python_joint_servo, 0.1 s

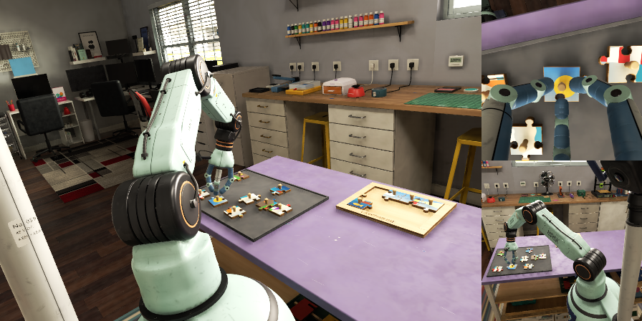R joints 55 51 72 24 66 -20, 360 -436 877, 12 31 -95, 67 -73 -15, 22, tips 0 -19 146, 17 9 146, -17 10 147. Torso joints 270. Base. Camera -530 262 1379, 69 -64 -34, -71 -69 -13
arm.servo_j([0.966, 0.885, 1.265, 0.427, 1.148, -0.342])
arm.gripper.move(0.022)
arm.move_thumb(0.000, -0.019, 0.146)
arm.move_index(0.017, 0.009, 0.146)
arm.move_middle(-0.017, 0.010, 0.147)
torso.move(0.270)
base.move(0.000, 0.000, 0.000)

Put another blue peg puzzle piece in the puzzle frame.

arm.servo_j([0.964, 0.907, 1.265, 0.432, 1.126, -0.350])
arm.gripper.move(0.023)
arm.move_index(0.017, 0.010, 0.146)
